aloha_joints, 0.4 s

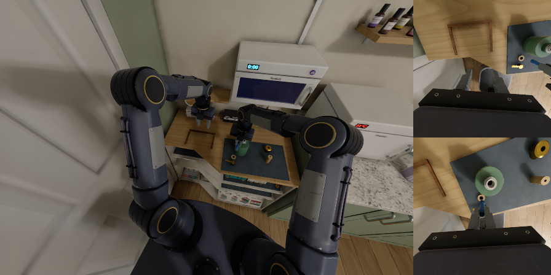R joints -20 59 11 73 -31 62 45, 528 30 159, 0 0 -100, 0 -100 0, 11. L joints -8 34 -10 85 -17 62 7, 521 239 233, 0 0 -100, 0 -100 0, 46. Torso joints 520. Base. Camera 43 29 787, 57 23 -79, 37 -93 0
[-0.132, 0.587, -0.167, 1.490, -0.290, 1.087, 0.130, 0.42, -0.356, 1.028, 0.195, 1.276, -0.546, 1.085, 0.790, 0.10, 0.520, 0.000, 0.000, 0.000]

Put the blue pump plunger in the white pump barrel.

[-0.131, 0.588, -0.168, 1.490, -0.290, 1.086, 0.130, 0.42, -0.334, 1.028, 0.208, 1.060, -0.515, 1.275, 0.664, 0.00, 0.520, 0.000, 0.000, 0.000]
